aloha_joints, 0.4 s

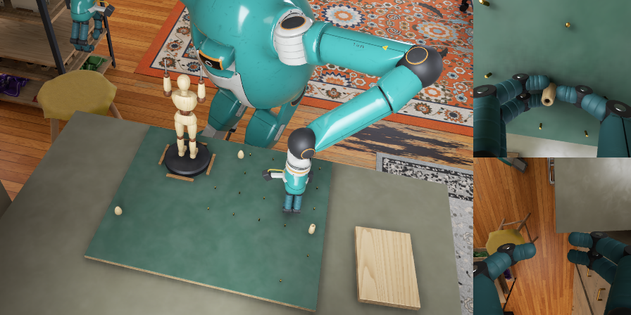R joints 139 81 -90 118 117 -90 34, 423 -198 256, 1 0 -100, 86 51 1, 35, tips 0 -27 129, 12 26 131, -12 25 131. L joints 107 122 -113 133 -97 58 -106, 296 436 16, 0 0 -100, -76 -65 0, 6, tips 0 12 129, 12 -11 131, -12 -10 130. Torso joints 390. Base. Camera 940 777 990, -51 -42 -75, -68 73 5
[1.865, 2.124, -1.968, 2.325, -1.684, 1.006, -1.853, 0.04, 0.000, 0.012, 0.129, 0.012, -0.011, 0.131, -0.012, -0.010, 0.130, 2.427, 1.411, -1.563, 2.058, 2.038, -1.568, 0.600, 0.28, 0.000, -0.027, 0.129, 0.012, 0.026, 0.131, -0.012, 0.025, 0.131, 0.390, 0.000, 0.000, 0.000]

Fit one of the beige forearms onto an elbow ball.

[1.868, 2.130, -1.961, 2.327, -1.678, 1.015, -1.857, 0.00, 0.000, 0.010, 0.128, 0.012, -0.009, 0.130, -0.012, -0.009, 0.130, 2.427, 1.410, -1.563, 2.058, 2.038, -1.568, 0.600, 0.28, 0.000, -0.027, 0.129, 0.012, 0.025, 0.131, -0.012, 0.025, 0.131, 0.390, 0.000, 0.000, 0.000]
